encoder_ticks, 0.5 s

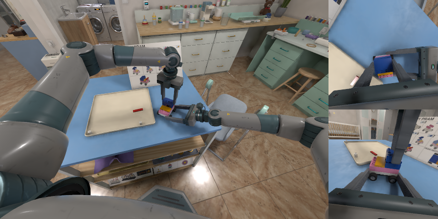R joints 71 35 -104 104 -29 0 -84, 594 68 821, 25 91 -34, 96 -27 0, 95. L joints 92 25 -97 94 -89 84 53, 629 89 888, 0 1 -100, -27 -96 -1, 63. Torso joints 655. Base. Head 12 49. Camera 133 16 1378, 64 13 -75, 20 -98 0
2851,2445,859,3228,1716,2043,1096,95,3097,2328,949,3115,1038,3009,2656,63,655,0,0,2048,2180,2603

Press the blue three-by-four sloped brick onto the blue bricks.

2850,2445,860,3224,1716,2047,1095,85,3082,2324,943,3108,1024,2998,2653,53,655,0,0,2048,2179,2603
